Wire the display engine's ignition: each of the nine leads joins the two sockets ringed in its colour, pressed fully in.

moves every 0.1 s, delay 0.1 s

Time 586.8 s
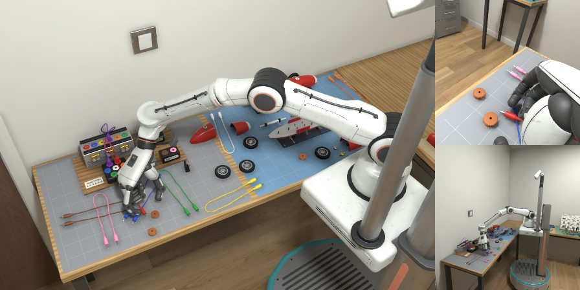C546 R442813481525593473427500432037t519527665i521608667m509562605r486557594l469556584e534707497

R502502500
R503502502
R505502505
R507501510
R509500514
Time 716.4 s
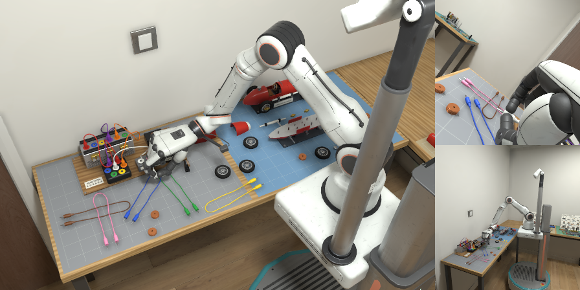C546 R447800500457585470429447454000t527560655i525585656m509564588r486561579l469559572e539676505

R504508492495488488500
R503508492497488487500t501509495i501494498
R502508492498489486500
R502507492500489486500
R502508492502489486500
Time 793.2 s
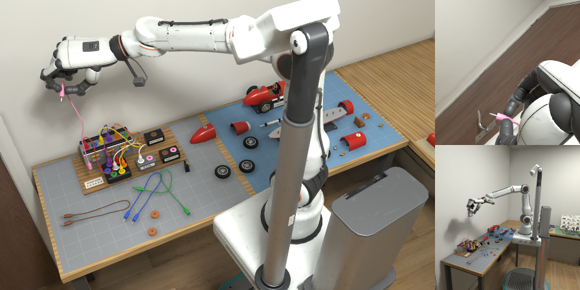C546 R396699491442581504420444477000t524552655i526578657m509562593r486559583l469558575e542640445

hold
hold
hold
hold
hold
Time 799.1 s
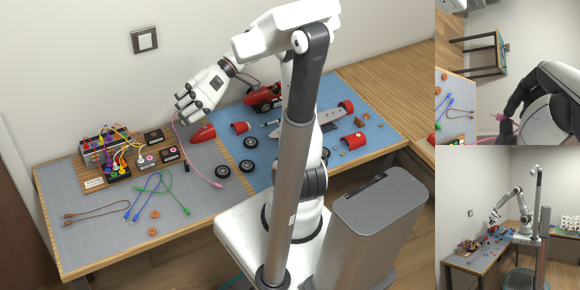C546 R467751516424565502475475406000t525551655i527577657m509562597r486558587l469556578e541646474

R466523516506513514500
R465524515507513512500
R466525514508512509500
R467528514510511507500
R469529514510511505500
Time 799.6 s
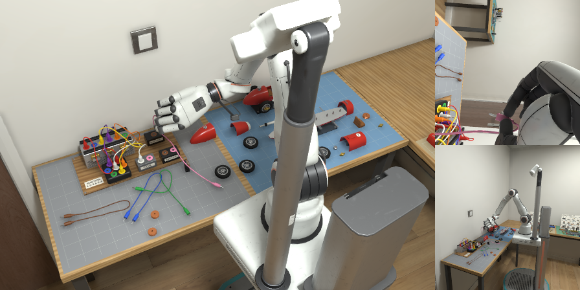C546 R444765527415544528460479411000t525551655i527577657m509562597r486558587l469556578e532654486

R477533510509511502500
R484538506509512499500
R493535502507511498500
R499528499505508497500
R502515500503505498500
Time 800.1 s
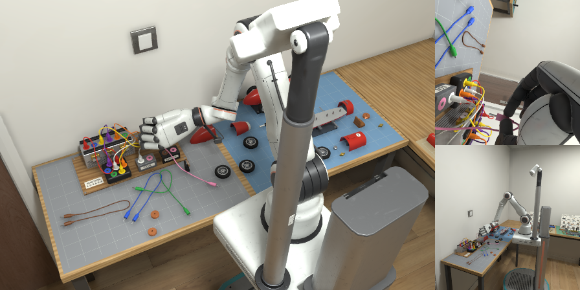C546 R436782530421539547446490416000t525551655i527577657m509562597r486558587l469556578e522662493

R502505500
hold
R502498500500500499500
Rm500500498r500501498l501501498
R501499500m500500497r499501497
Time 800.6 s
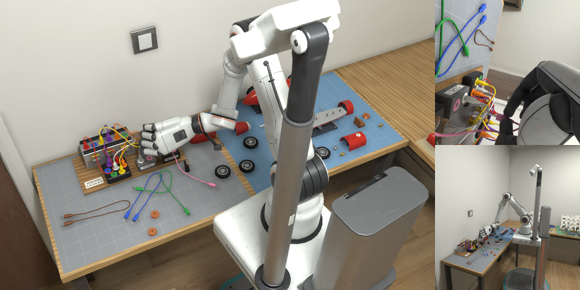C546 R436785531423539550443493418000t525551655i527577657m509562597r486558587l469556578e522662493

Rl500501498
Rm500501498l500501498
hold
R500498499
hold
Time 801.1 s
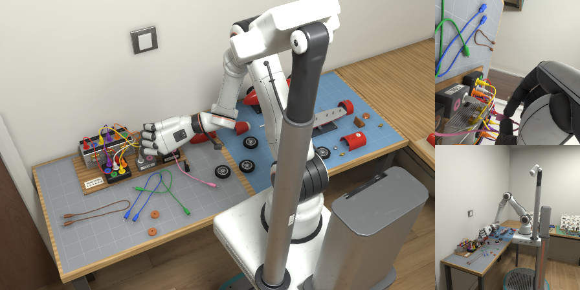C546 R436785531423540550443493418000t525551655i527577657m509563594r485559584l469558575e522662492

Rm500500499r500501499
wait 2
R501506499501500500500
R501514499502500500500
R501523499503500500500
R502528499503500499500
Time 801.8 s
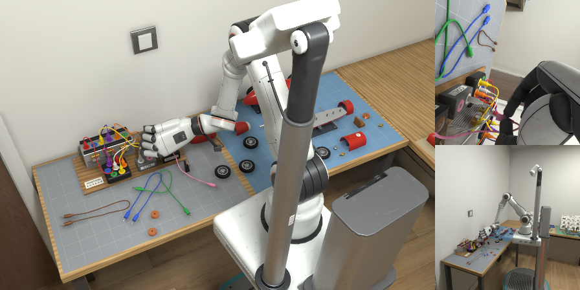C546 R436789531423539550443494418000t525551655i527577657m509563593r486560583l469558575e519666496

R502524499
R501516499m500500501r500500501l501500501
R501510499
R501507499
R501504500i500496498
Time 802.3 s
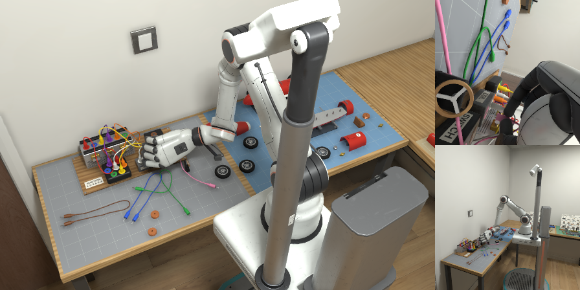C546 R436800531423538551443496418000t525551655i527577657m509563594r486560584l469558576e516673501

R501503499r500500499
R501502499
hold
hold
Rm500499501r500500501l501499501
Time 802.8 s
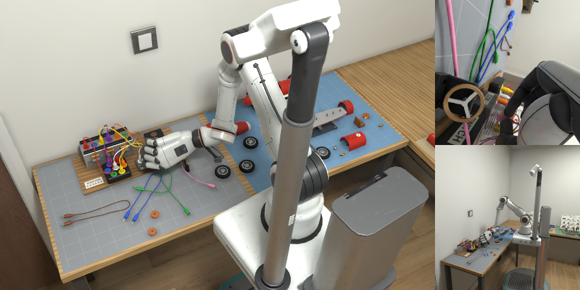C546 R436801531423538551443497418000t524552655i526577657m509563594r486560584l470558576e516674502

Rm500499503r500499502l501499502
Rm500499504r500499504l501499503
Rm500500504l500499503
Rm500500504r500499503
Rl500499502
hold
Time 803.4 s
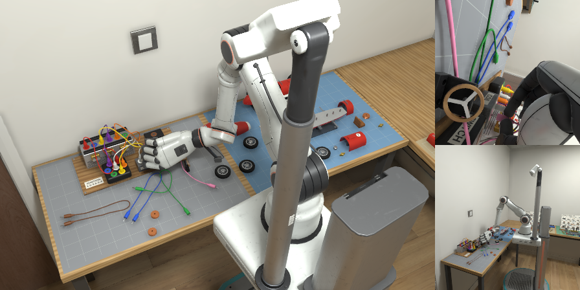C546 R436801531423538551443497418000t524552655i526578657m509562600r486558589l469556580e516674502

Rr500500501
R501501499
R501502500
R501502500
Rt502505498i501495497
R501501499
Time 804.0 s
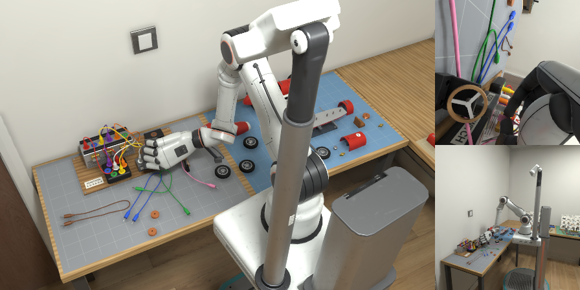C546 R436802531423539551443496418000t525552655i526578657m509562600r486558589l469556581e516675502

Rt501507497i501494496m499500500r500500499l501501499
R501500500i501493496m499500498r500500498l501501498
Rt501508497m500500497r500501497l501501497
Ri501492496m500500496r500501496l500501497
Rt502509496i502491495m500500496l500501497
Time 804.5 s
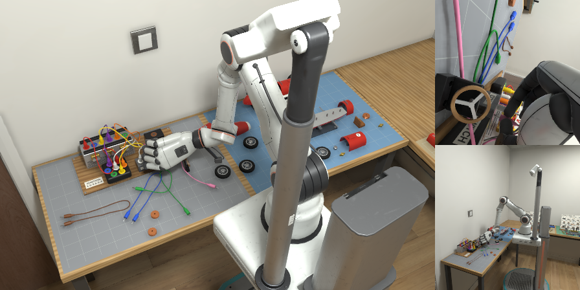C546 R436803531423538551443496418000t525552655i526578657m509562597r486559586l470557578e516675502

Rm500501497r499501497
Rt501510495i502490495m500501497r499501497l500501498
hold
Rt501512495i502489494m500501497r500501498l500501498
hold
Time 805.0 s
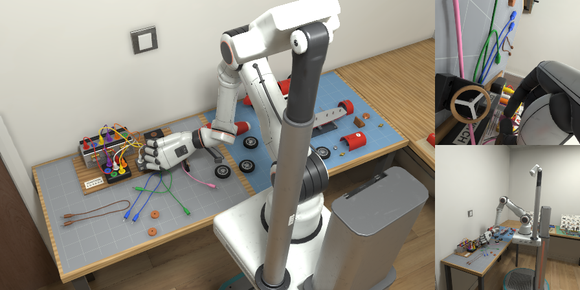C546 R436803531423538551443497418000t525552655i526577657m509563593r486560582l469559575e516675502

Rt501513494i502488493m500501497r500501498l501500498
hold
hold
hold
Rt502512494m500500499r500501499l500501499
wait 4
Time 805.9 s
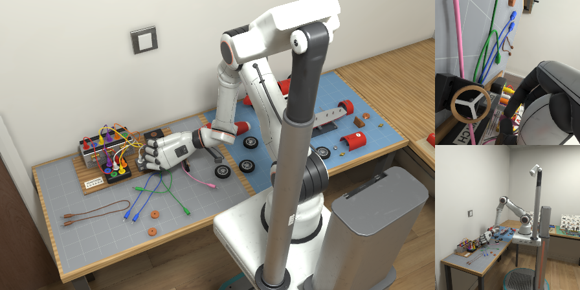C546 R436803531423538551443497418000t525552655i526577657m509564589r486561580l469560572e516675502

R501501499499500501500
R501503499498500502500
R501505499498500502500t502514493i503487492
R501507499498500502500t502516492i503485491
R501509499t503518491i504482489
R502508499498500501500t504520489i504481487
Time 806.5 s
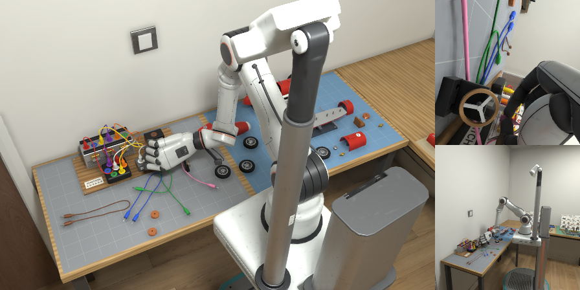C546 R436804531422537550444493418000t523552655i526578657m509564589r486561580l469560572e515678505

R502508498t505520489i504480487
R501509498t506521489m500500501l501499501
R501509498499501500500t505521489i504479486
R502508498t506521489i504478486
Rt506522488
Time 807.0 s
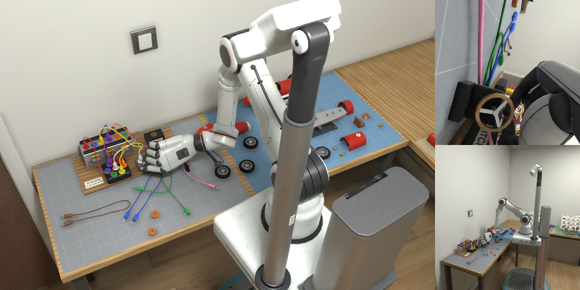C546 R436806531422537550444491418000t521553654i527578657m509564590r486561580l469559573e515680506

hold
R501505499t507523487i505477484
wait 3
R502505500
Rt507524487i505476484m500500499l500501499
R503505501
hold
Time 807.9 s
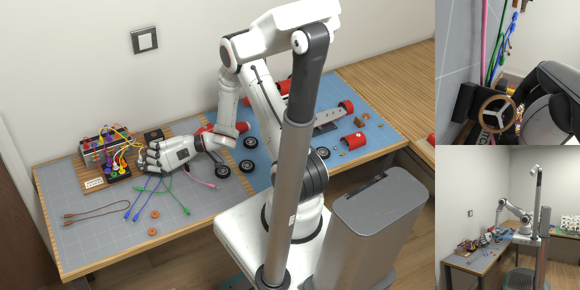C546 R437806531422537550444491418000t521554654i526578658m509564589r486561580l469559572e515681507

hold
R500505501
R499505500
R499505499
R499505498
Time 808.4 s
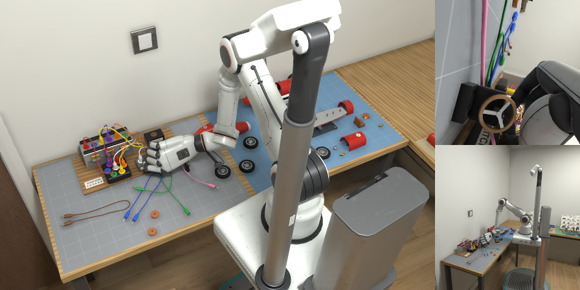C546 R437806531422538550443491418000t521554654i526578658m509564589r486561580l469560572e515681506

R500505497
R501505496
R503505497
R504505498
R502505499
R501505499
hold
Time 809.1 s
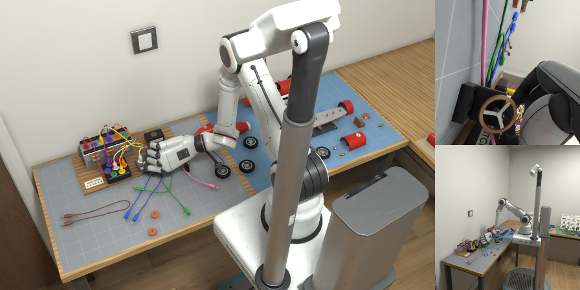C546 R437806531422537550444491418000t521554654i526578658m509564589r486561580l469560572e515681507

hold
R501502499t504512494i503487493
R501500499t500499500i500499500
R501500499i500501500
Rt499498500i499502500
Rt500498500i499503500
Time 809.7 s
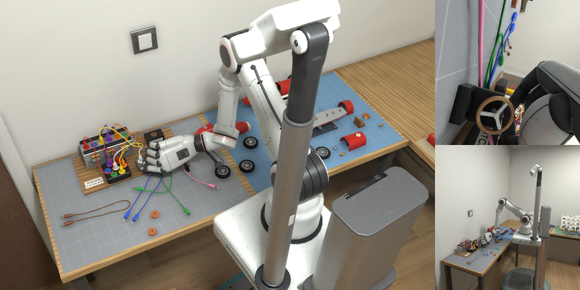C546 R437806531422538550443491418000t521552655i526579658m509564589r486561580l469560572e515680506

R501499500t500497500i499503500
Rt502492500i499510499m500498506r500497504l501498504
Rt502493500m500497510r500496505l500498504
R501499500t503496500i500506499m500497511r500497510l501497508
Rm500500509l500499505
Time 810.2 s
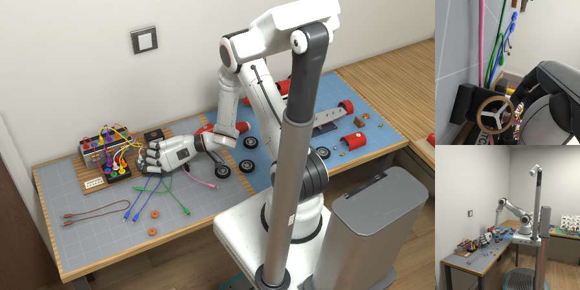C546 R437806531422538550443491418009t523545655i525589657m509561598r486557585l469557577e515680506

Ri500499500m500501507r500499505l500500505
Rr500500503l500500502
Rt502500500r500500503l501500502
Rr500500503l501500502
Rl501500502
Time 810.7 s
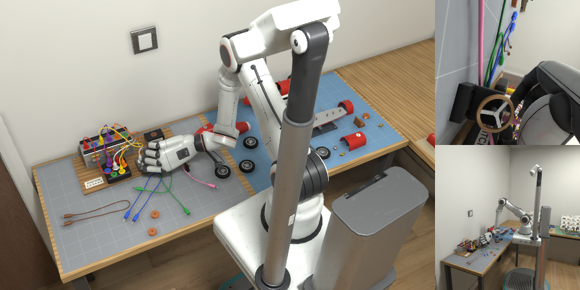C546 R437806531422538550443491418009t524545655i525589657m509562605r486557593l469557583e515680506

R501500498l500499502
hold
Rl501499501
Rt503501500
hold
R501497499502500499500t501505500i500495500
R500491498507500497500t501506498i501494497m500500499r500501499l500500499
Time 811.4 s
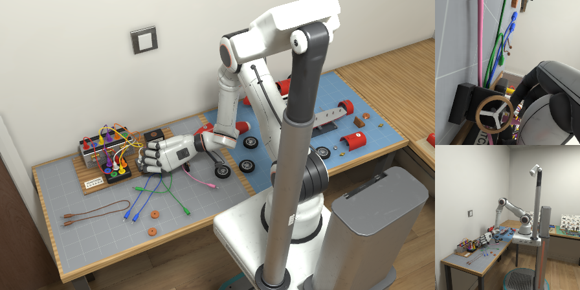C546 R437806531422538550443492418008t525546655i525588657m509562605r486557594l470556584e515679506

R499487498508500496500t501514494i502486493m500500496r500500496l500500497
R499488499t502520490i504480489m500500495l501500496
R499493500501500500500t499495502i499502503m499500502r500500501l500500501
Rt500494503i499506504m499500502r500501501l500500501
Rt499492505i498510506m500500503r500500503l500500503
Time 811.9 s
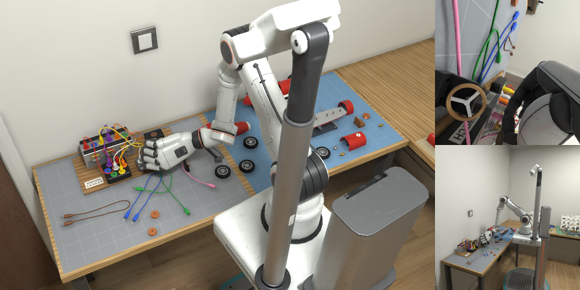C546 R436802530423537553443500418000t525553651i526580655m509562604r486557592l470556583e516674501

R500499501500500500500t499495504m500500502
hold
Rt499500500
Rt500507500i500495500
hold
Ri501494500
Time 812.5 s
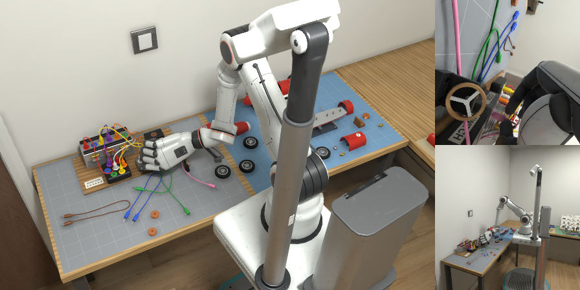C546 R436802531424537553443500418000t524552655i525582657m509561605r486557594l470556584e516674501

R501499499t501499499i501494499
Ri501494499
Rt501504497i501496497m500500499
Rt502515493i502489493m500500496r499501497l500501497
Rt503524487i504482487m500499495r500500496l501500496
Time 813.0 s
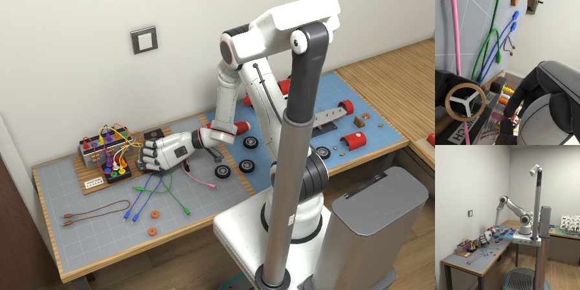C546 R436802531424537553443500418000t524552655i527577657m509561605r486557594l470556584e516674501

Rt504526486i505479486m500500495r500500496l501501496
Ri505478485m500500495r500500496l501501496
Rm500500495r500500496
Rm500500496r500501496l500501497
Rm500500496r500501496l500501497
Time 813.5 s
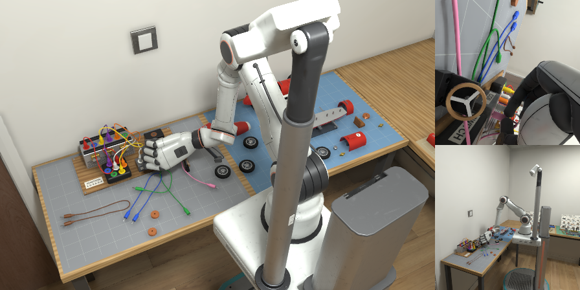C546 R436802531424537553443500418000t524554655i526578657m509561597r486557587l470557578e516674501

Rm500500496r500501496l500501497
R501500500m500500496r499501496l500501497
R502501500
R502503500i505477484m500502498r499501497l500501497
R502505500
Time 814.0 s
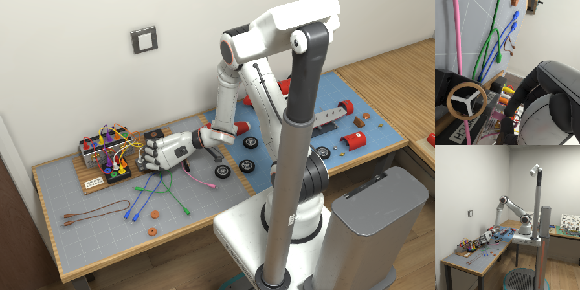C546 R436802531423536553443500418000t524554655i526578657m509561591r486558581l469559574e516674502

R502507500m500502498r500502498
R502508500
R502509499
R502510499
R502511499
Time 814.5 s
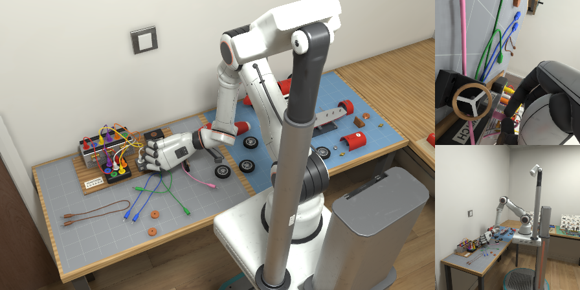C546 R437802531423536553443500418000t523554655i526578657m509564589r486560579l469559572e516675502

R502512500
R502512500
R502511500
hold
hold
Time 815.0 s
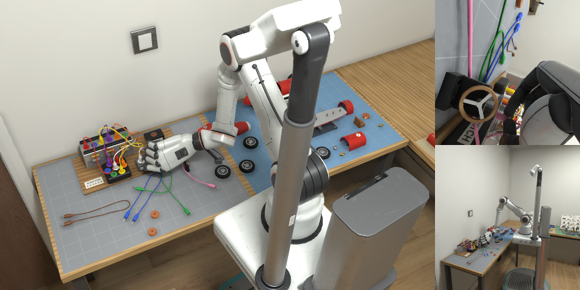C546 R437804531423536553443500418000t519555655i526578657m509564589r486560579l469559572e515676503

hold
R502504499t505513494i503487493
R501500499t501500500i500499500
R501500499t500499500i500501500
Rt499498500i499502500
R501500500t500498500i499503500
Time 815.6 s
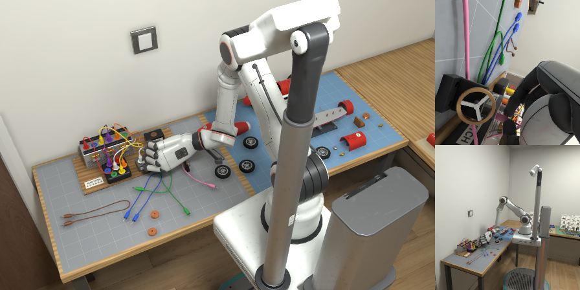C546 R437804531424537553443500418000t519553655i526579657m509564589r486560579l469559572e515675502

Rt500497500i499503500
R501498500t503491499i499508499m500499506r500500504l501498505
Rt504493499i499508499m500499508r500498505l500498505
Rt504495500m500499508r500498510l501497508
Rt503499500i500502500m499500509l500499505
